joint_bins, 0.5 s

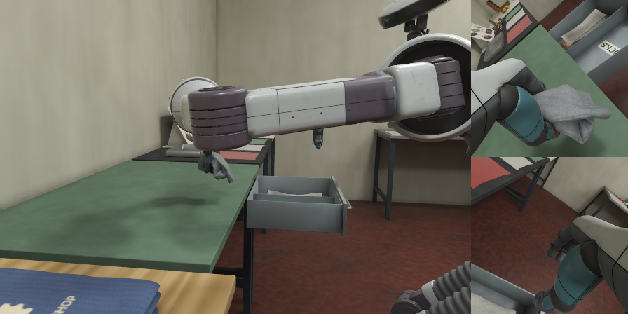R joints 108 84 -78 119 48 -97 100, 622 -565 928, 2 -5 -100, 39 -92 6, 71, tips 22 13 153, 30 103 154, 6 104 155. L joints 110 51 -78 103 93 -58 -21, 745 128 912, 6 2 -100, -36 93 0, 16, tips 21 -34 153, 30 -70 155, 6 -70 154. Torso joints 364. Base. Camera -15 1182 1149, 52 -84 -16, -85 -53 1

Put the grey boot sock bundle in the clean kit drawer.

128 128 128 128 128 128 128 151 128 128 128 128 128 128 128 128 128 134 89 120 134 84 127 188 2 128 128 128 128 128 128 128 128 128 128 128 128 128
